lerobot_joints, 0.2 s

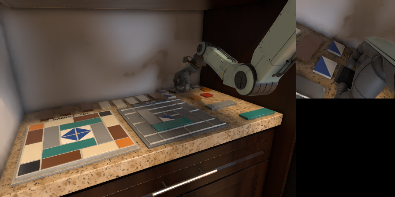R joints 20 29 78 16 -72 -7, 747 -150 32, 3 20 -98, 99 -16 0, 25, tips 23 25 130, 23 85 131, 8 52 79, -13 49 71. Torso joints 732. Base. Camera -50 501 341, 82 -47 -32, -50 -86 -3
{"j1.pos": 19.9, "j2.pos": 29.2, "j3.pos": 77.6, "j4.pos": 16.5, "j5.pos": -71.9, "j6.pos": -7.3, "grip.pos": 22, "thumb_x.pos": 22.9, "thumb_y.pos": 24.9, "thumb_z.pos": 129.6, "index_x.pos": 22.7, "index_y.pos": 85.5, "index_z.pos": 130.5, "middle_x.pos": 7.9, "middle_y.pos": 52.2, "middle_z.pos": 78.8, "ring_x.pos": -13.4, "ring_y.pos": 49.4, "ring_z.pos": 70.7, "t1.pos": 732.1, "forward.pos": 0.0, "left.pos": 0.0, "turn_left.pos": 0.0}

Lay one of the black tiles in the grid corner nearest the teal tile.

{"j1.pos": 17.5, "j2.pos": 24.4, "j3.pos": 86.8, "j4.pos": 14.8, "j5.pos": -76.6, "j6.pos": -4.1, "grip.pos": 9, "thumb_x.pos": 23.0, "thumb_y.pos": 36.7, "thumb_z.pos": 125.7, "index_x.pos": 24.4, "index_y.pos": 73.6, "index_z.pos": 126.3, "middle_x.pos": 7.9, "middle_y.pos": 52.7, "middle_z.pos": 77.2, "ring_x.pos": -13.4, "ring_y.pos": 50.4, "ring_z.pos": 68.1, "t1.pos": 732.1, "forward.pos": 0.1, "left.pos": 0.0, "turn_left.pos": 0.0}
